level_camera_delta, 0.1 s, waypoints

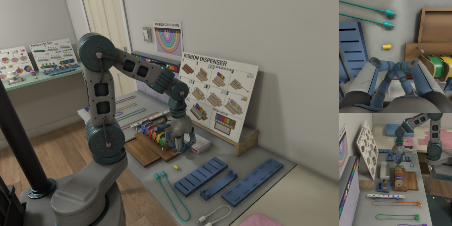R -5 547 725, 0 100 1, 15 -1 99, 5, tips 0 -14 155, 11 0 155, 0 11 155, -12 0 154. Base. Camera 605, -4 46 89, 100 9 0

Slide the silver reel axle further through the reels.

R489501514500500500503t500499501i499500500m500499500r499500500 B500500500
